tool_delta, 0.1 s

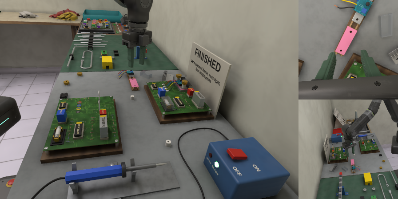R -33 262 725, -1 100 -1, 71 1 71, 47. Base. Camera 361, 3 51 86, 100 -7 0

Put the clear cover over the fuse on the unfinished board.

R522555502499500491500 B500500500
